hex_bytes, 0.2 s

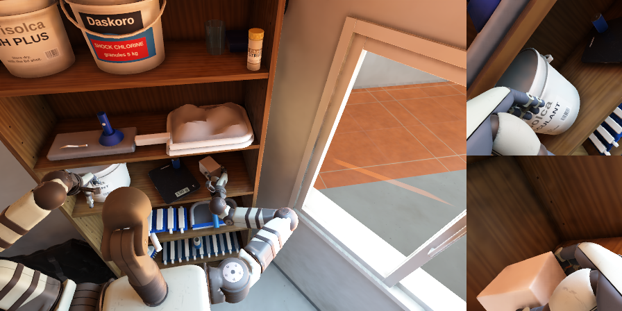R -77 877 767, -61 14 78, 79 -2 61, 55, tips 13 7 104, 18 74 105, 4 74 105, -10 74 102. L -461 715 515, 0 100 0, 17 0 -98, 81, tips 13 10 103, 18 -89 104, 3 -89 105, -11 -90 102. Camera 921, 1 71 70, 100 -2 0

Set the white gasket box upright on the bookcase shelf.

80080080080080080079B80071282480587A80A7F384080680182F801800800800800800800000800800800800800800800800800800800800
